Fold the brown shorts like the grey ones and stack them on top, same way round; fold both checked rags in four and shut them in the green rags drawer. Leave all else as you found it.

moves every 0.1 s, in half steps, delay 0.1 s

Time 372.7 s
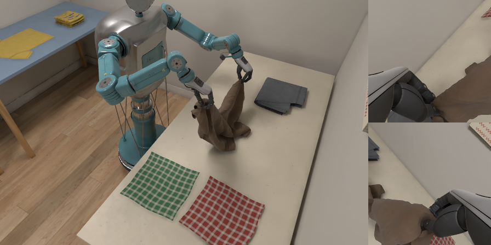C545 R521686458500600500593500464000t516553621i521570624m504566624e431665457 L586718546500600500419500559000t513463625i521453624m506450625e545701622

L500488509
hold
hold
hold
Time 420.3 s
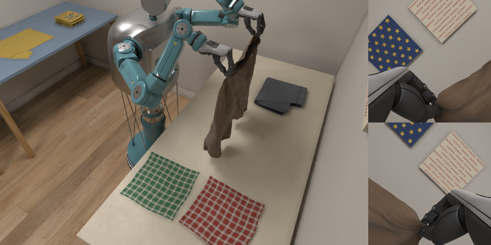C545 R544643453540589476576454455000t516536624i522549625m505546625e466667451 L588643527540588476424547545000t516466624i521454624m503457623e570657603

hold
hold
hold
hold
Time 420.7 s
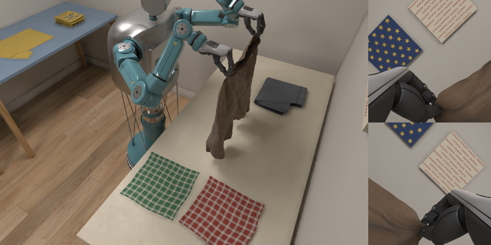C545 R544643453540589476576454455000t516536624i522549625m505546625e466667451 L588643527540588476424547545000t516466624i521454624m503457623e570657603

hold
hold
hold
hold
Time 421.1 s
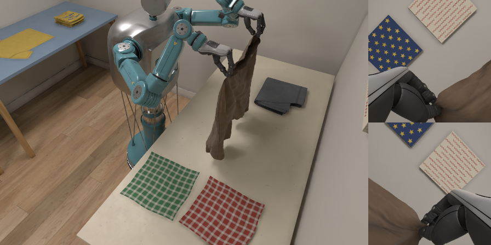C545 R544643453540589476576454455000t516536624i522549625m505546625e466667451 L588643527540588476424547545000t516466624i521454624m503457623e570657603

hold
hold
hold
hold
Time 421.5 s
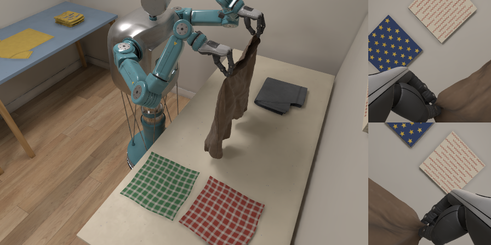C545 R544643453540589476576454455000t516536624i522549625m505546625e466667451 L588643527540588476424547545000t516466624i521454624m503457623e570657603

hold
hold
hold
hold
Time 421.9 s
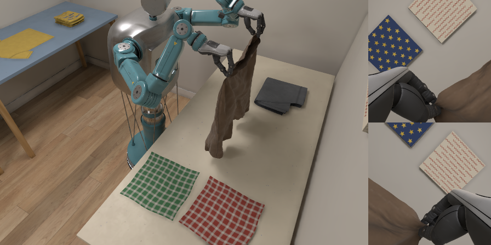C545 R544643453540589476576454455000t516536624i522549625m505546625e466667451 L588643527540588476424547545000t516466624i521454624m503457623e570657603

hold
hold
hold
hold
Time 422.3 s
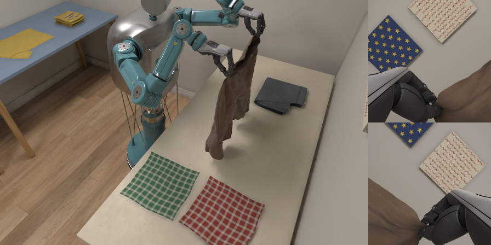C545 R544643453540589476576454455000t516536624i522549625m505546625e466667451 L588643527540588476424547545000t516466624i521454624m503457623e570657603

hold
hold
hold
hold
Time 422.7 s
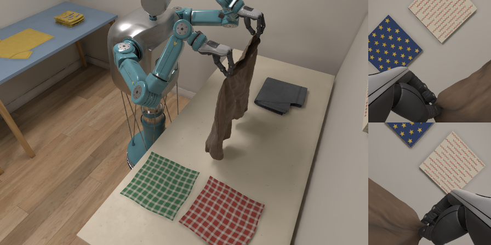C545 R544643453540589476576454455000t516536624i522549625m505546625e466667451 L588643527540588476424547545000t516466624i521454624m503457623e570657603

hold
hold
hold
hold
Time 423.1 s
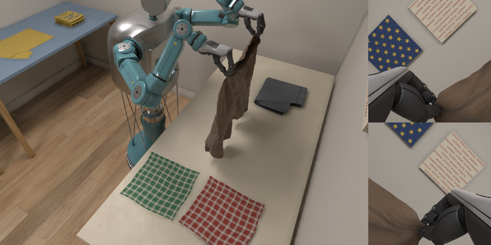C545 R544643453540589476576454455000t516536624i522549625m505546625e466667451 L588643527540588476424547545000t516466624i521454624m503457623e570657603

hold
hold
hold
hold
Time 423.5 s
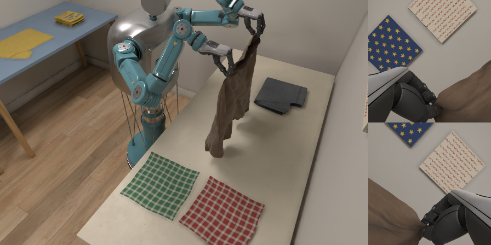C545 R544643453540589476576454455000t516536624i522549625m505546625e466667451 L588643527540588476424547545000t516466624i521454624m503457623e570657603

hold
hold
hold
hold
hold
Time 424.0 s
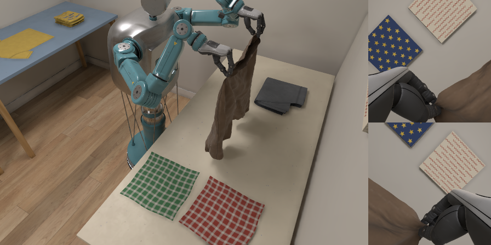C545 R544643453540589476576454455000t516536624i522549625m505546625e466667451 L588643527540588476424547545000t516466624i521454624m503457623e570657603

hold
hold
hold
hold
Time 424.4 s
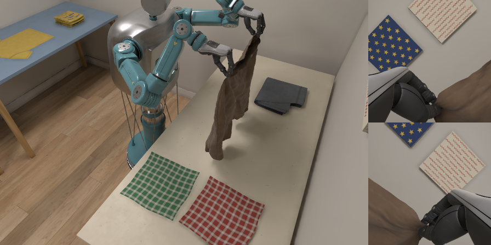C545 R544643453540589476576454455000t516536624i522549625m505546625e466667451 L588643527540588476424547545000t516466624i521454624m503457623e570657603

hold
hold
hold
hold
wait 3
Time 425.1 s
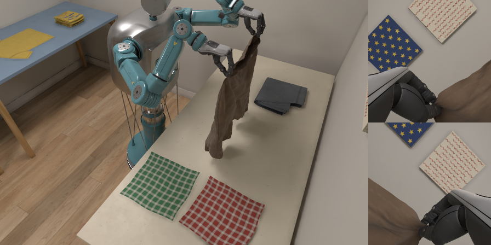C545 R544643453540589476576454455000t516536624i522549625m505546625e466667451 L588643527540588476424547545000t516466624i521454624m503457623e570657603

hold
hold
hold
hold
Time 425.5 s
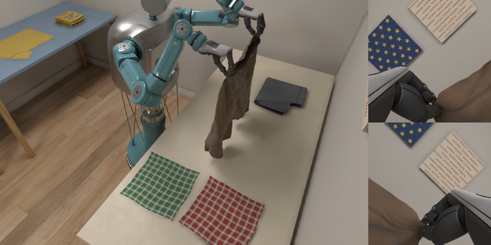C545 R544643453540589476576454455000t516536624i522549625m505546625e466667451 L588643527540588476424547545000t516466624i521454624m503457623e570657603

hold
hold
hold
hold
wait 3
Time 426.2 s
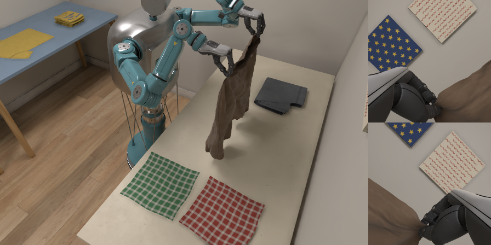C545 R544643453540589476576454455000t516536624i522549625m505546625e466667451 L588643527540588476424547545000t516466624i521454624m503457623e570657603

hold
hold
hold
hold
R506500496499500497500 L506500496498500499500
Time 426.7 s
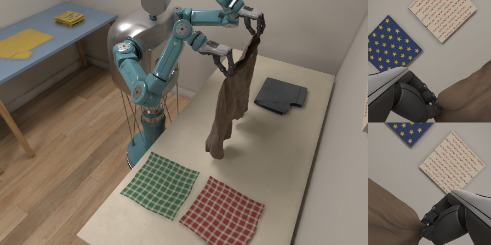C545 R544643453540589476576454455000t516536624i522549625m505546625e466667451 L588643527540588476424547545000t516466624i521454624m503457623e570657603

R515500491 L515500491499500497500
R525502485499500497500 L525502485497500497500
R531502481498500495500 L531502481498502495500
R534504478496500494500 L533502480498502495500
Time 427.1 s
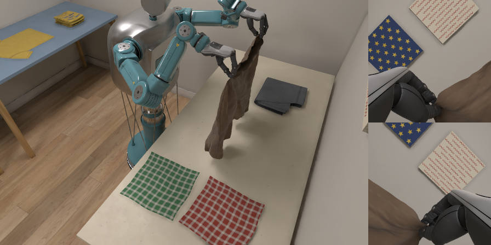C545 R547643451541588475575452455000t516536624i522549625m505546625e466667451 L592643524542587475425549545000t516466624i521454624m503457623e570658603

R534504478495500496500 L533502480496500494500
R533502480495500496500 L533502480495500496500
R533502480496500494500 L536502479495500496500
R533502480496500494500 L536502479496500494500
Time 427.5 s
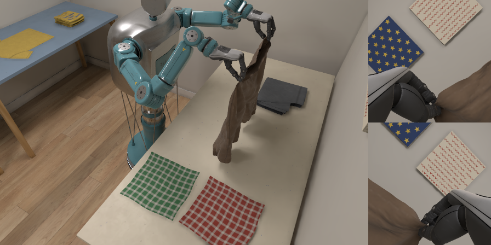C545 R555644446544585473573448456000t516536624i522549625m505546625e469668452 L599644520545585473427552544000t516466624i521454624m503457623e570659602

R533502480498500495500 L533504480496500494500
R533502480496500494500 L532502479498500495500
R533502480496500494500 L533502480498500495500
R534502478496500494500 L533500480496500494500
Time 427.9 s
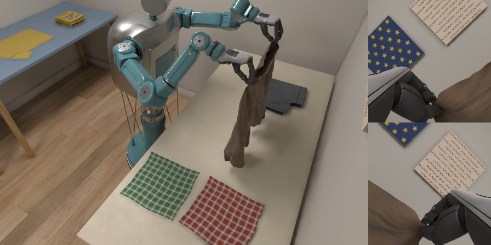C545 R562644442548583471571444457000t516536624i522549625m505546625e471669454 L607644515548583471429556543000t516466624i521454624m503457623e569660600

R534502478496500494500 L533502480496500494500e498498495
R533502480496500494500 L533502480496500494500
R533502480498500495500 L533502480496500494500
R532502479498500495500 L533502480495500496500
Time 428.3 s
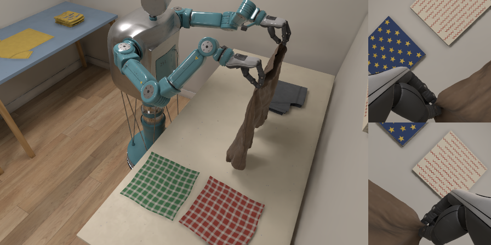C545 R570645437551581469569441459000t516536624i522549625m505546625e475670455 L614645511551580469431560542000t516466624i521454624m503457623e569660598

R533502480496500494500 L533502480495500496500
R533502480496500494500 L533502480496500494500
R533502480496500494500 L533502480498500495500
R534502478495500496500 L533502480498500495500
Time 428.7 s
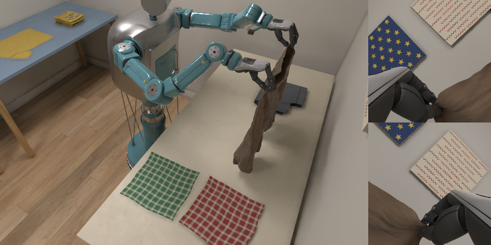C545 R578645432554578468567437460000t516536624i522549625m505546625e479669458 L623645506554578468434563540000t516466624i521454624m503457623e567660594

R534504478495500496500 L534502478496500494500
R533502480496500494500 L533502480496500494500
R533502480496500494500 L533502480496500494500
R532502479496500494500 L533502480496500494500
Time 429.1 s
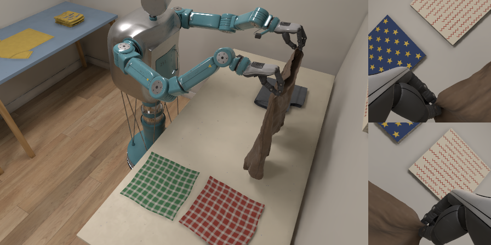C545 R585646428556575466565434462000t516536624i522549625m505546625e482668460 L629646502557575466436566539000t516466624i521454624m503457623e565659591

R533502480498500495500 L533502480
R534502478498500495500 L533502480498500495500
R533502482496500494500 L532500479496500494500
R525502485 L527502484
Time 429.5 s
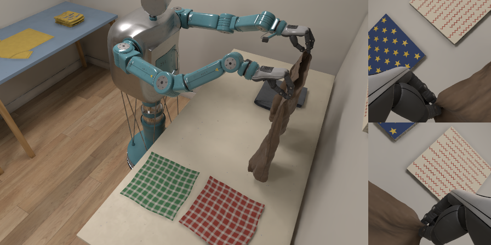C545 R592647424559573465562431463000t516536624i522549625m505546625e487665464 L637646497559572465438569538000t516466624i521454624m503457623e562657585

R517500488497500497500 L518500489497500497500
R510498493 L509500495
L503498499
hold
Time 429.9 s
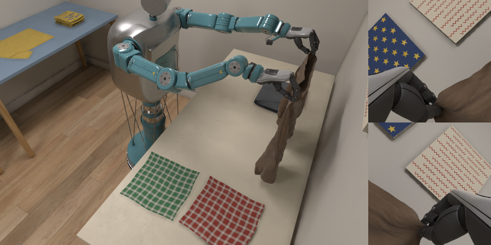C545 R596647422560571464561430464000t516536624i522549625m505546625e490662467 L640647495561571464439571537000t516466624i521454624m503457623e558654580

hold
hold
hold
hold
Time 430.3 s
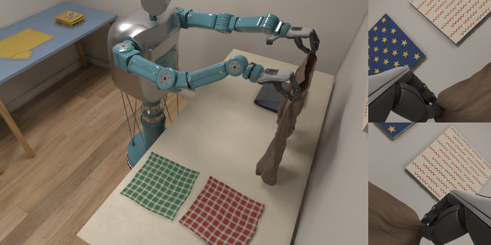C545 R596647422560571464561430464000t516536624i522549625m505546625e490662467 L640647495561571463440571536000t516466624i521454624m503457623e558654579

L499500502
hold
hold
hold
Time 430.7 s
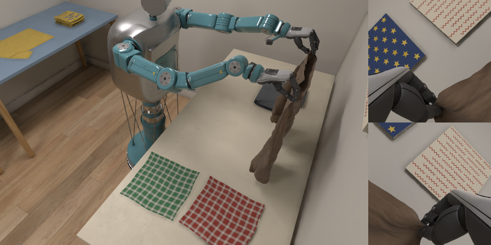C545 R596647422560571464561430464000t516536624i522549625m505546625e490662467 L640647495561571464439571536000t516466624i521454624m503457623e558654580

hold
hold
hold
R497510503 L497508503
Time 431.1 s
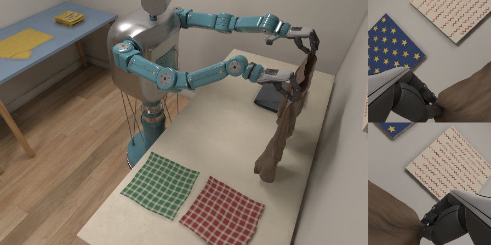C545 R596647422560571464561430464000t516536624i522549625m505546625e490662467 L640647495561571464439571536000t516466624i521454624m503457623e558654580

R493520506 L494520504
R489534506 L490534508
R483540508e475540477 L484540510
R479542512501500503500 L478542514501500503500e524536538
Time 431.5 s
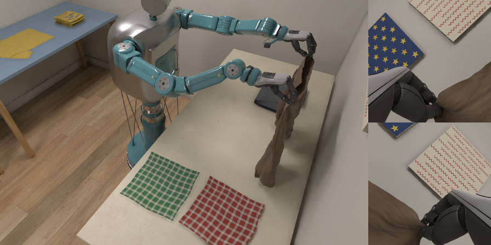C545 R594652423561571464561430464000t516536624i522549625m505546625e488667466 L638652497561571464440571536000t516466624i521454624m503457623e561659583

R473538516503500503500 L473538516503500503500e521530536
R469534519505500504500 L471534520504500506500
R467532518504500506500 L469532519504500506500
R467532518504500506500 L467532518504500506500
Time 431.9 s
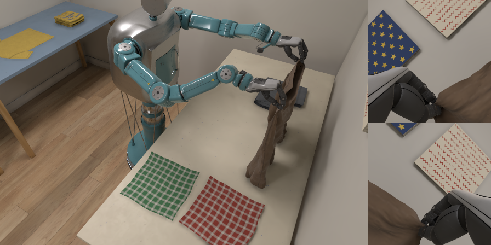C545 R588661427558574465563432462000t516536624i522549625m505546625e480677460 L632661500558573465437568538000t516466624i521454624m503457623e566668592

R467532520504500506500 L467532520504500506500
R467532520504500506500 L468532521504500506500
R468530521504500506500 L468530521504500506500
R467530520503500508500 L468532521506500507500
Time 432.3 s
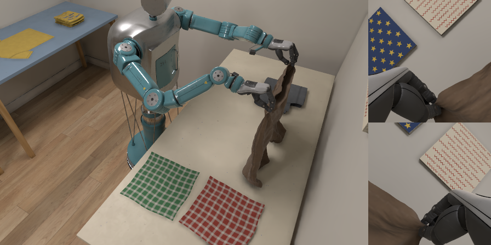C545 R581667431555576467565435461000t516536624i522549625m505546625e476682458 L626667504556576467435565539000t516466624i521454624m503457623e567673596

R467530520504500506500 L467532520506500507500
R467532520504500506500 L467532520504500506500
R467532518504500506500 L468532521504500506500
R468532521506500507500 L468530521504500506500
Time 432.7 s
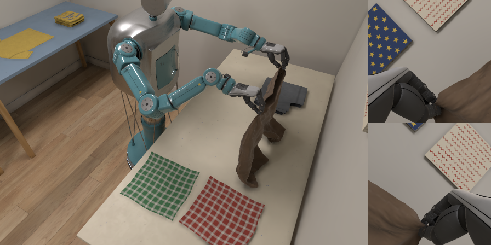C545 R573675435551580469569440459000t516536624i522549625m505546625e468688456 L617675509552580469432560541000t516466624i521454624m503457623e569679602

R467530520504500506500 L467532520504500506500e503514521
R467532520504500506500 L467532520504500506500
R467532520504500506500e471510491 L467532520504500506500
R468530521504500506500 L468532521503500508500
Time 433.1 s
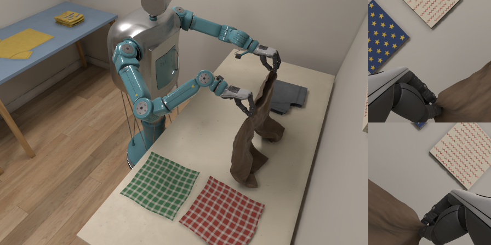C545 R566682440548583471571444457000t516536624i522549625m505546625e462692455 L610682513548583471429556543000t516466624i521454624m503457623e569683607

R467532520503500508500 L468532521506500507500
R467532520504500506500 L468530521506500507500
R467530520504500506500 L467532520504500506500
R467530518504500506500 L467532520504500506500
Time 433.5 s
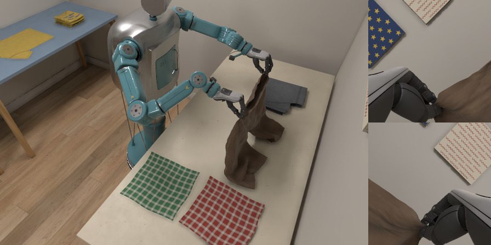C545 R559689444544586473573448456000t516536624i522549625m505546625e456695454 L603689518544586473427552544000t516466624i521454624m503457623e568687610

R468530521504500506500 L467532520504500506500
R467532520504500506500 L467530518504500506500
R467532520504500506500 L467532518504500506500e498510514
R467532518504500506500 L468532521504500506500
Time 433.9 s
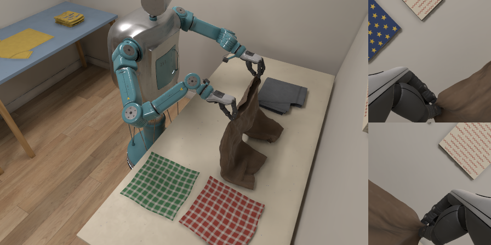C545 R553695448541588475575452455000t516536624i522549625m505546625e451697453 L597695521541588475425548545000t516466624i521454624m503457623e568690613

R467530518503500508500 L468532522504500506500
R468530521506500507500 L467532520506500507500
R467532520506500507500 L467530518506500507500
R467532520504500506500 L467532520504500506500
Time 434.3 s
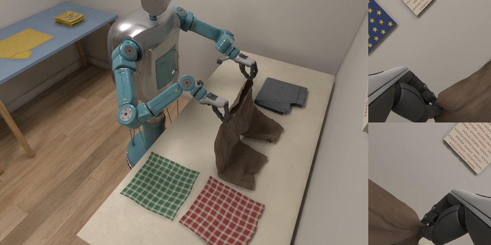C545 R545702452537590478577457453000t516536624i522549625m505546625e445699453 L590702526537590478423543547000t516466624i521454624m503457623e567693616

R467532520504500506500 L468532521504500506500
R468532521504500506500 L468532521504500506500
R467532520503500508500 L467532520504500506500
R467532520503500508500e470498497 L467532520504500506500
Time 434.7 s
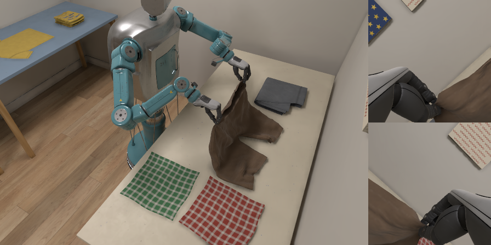C545 R538709456533592480579462452000t516536624i522549625m505546625e439700454 L583709530533592480421539548000t516466624i521454624m503457623e565697619

R467532518504500506500 L468532521506500507500
R469532519504500506500 L469532519506500507500e495510511
R469532519506500507500 L469534519505500509500e495510511
R468532521506498507500 L469534519505500509500e493514510
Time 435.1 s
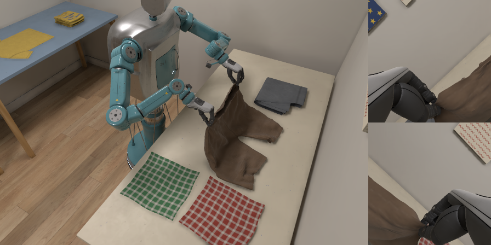C545 R530717461528595483581467451000t516536624i522549625m505546625e432701454 L575717535528595483419533549000t516466624i521454624m503457623e563701622

R467534520505500509500 L467534520504500506500e490516511
R467534518503500508500 L468532521504500506500
R469532519504500506500 L469532519506500507500
R469534519504500506500 L469534519506500507500
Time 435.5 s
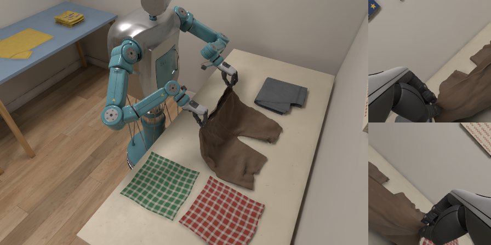C545 R523724465523596486583473451000t516536624i522549625m505546625e426701454 L568724539523596486418527550000t516466624i521454624m503457623e561705625

R467534518506500507500 L467532518504500506500
R467534520505500509500 L468532521504500506500
R468532521503500508500 L468534521506500507500
R469532519504500506500 L469534519505500509500
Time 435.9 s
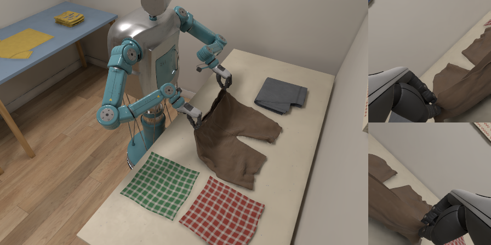C545 R516731470518598489584479450000t516536624i522549625m505546625e421701455 L561731543519598489417522551000t516466624i521454624m503457623e559708627

R467532518506500507500 L469532519503500508500
R467532518506500507500 L469532519504500506500
R469534519503500508500 L468534521506500507500e491512509
R469534519503500508500 L467534520506500507500e491512509
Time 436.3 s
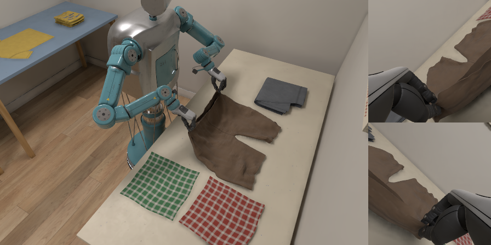C545 R509738474513599492585484449000t516536624i522549625m505546625e416701456 L554739547513599492416516551000t516466624i521454624m503457623e556712630

R467534518505500509500 L469534519504500506500e489514510
R467532518506500507500 L469534519504500506500e485514513
R469534519506500507500 L469534519505500509500
R469534519505500509500 L469532519505500509500
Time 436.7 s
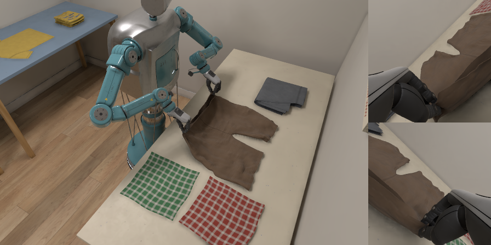C545 R502746478508600495585491449000t516536624i522549625m505546625e412700458 L547746551508600495415510552000t516465624i521454624m503457623e553715632

R469534519505500509500 L469534519506500507500
R468534521504500506500 L469534519506500507500
R469534519504500506500 L469534519505500509500
R467534518505500509500 L468534521505500509500
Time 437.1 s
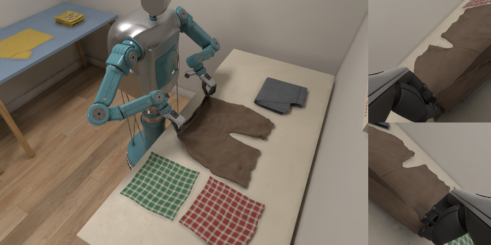C545 R496753482503600498586497449000t516536624i522549625m505546625e409701459 L540753556503600498415503552000t516465624i521454624m503457623e549718635

R467534518505500509500 L469536519504500506500
R469534519 L469534519e485510513
R469534519 L469534519e485510513
R473528516 L475528517e486508511
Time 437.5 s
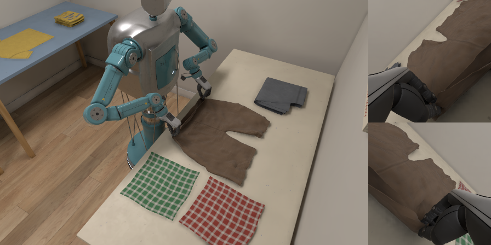C545 R489761486499600500586501449000t516536624i522549625m505546625e405701461 L534761560500600500414500552000t516465624i521454624m503457623e546721638

R482520511 L482520511
R491510505 L490510507
hold
hold
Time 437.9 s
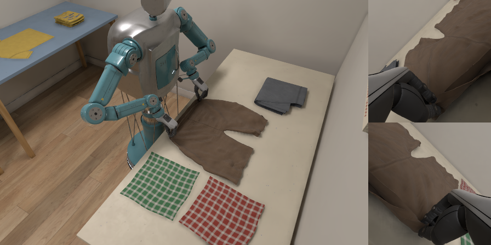C545 R486763487499600500586501449000t516536624i522549625m505546625e404701462 L531763561500600500414500552000t516465624i521454624m503457623e544721639

hold
L500500500
hold
Rt502528488i496482491m500494496 Lt502473489i498516492m501503498
Rt500511496i498499498m499508500 Lt500490496i500499499m500491501
Rt499490500i500518501m499523501 Lt499509500i500479502m501474503
Rt499481500i499524500m500526502 Lt499517501i500474502m501471502
Rt500479501i499523499m501521500 Lt499521501i500477500m501477500
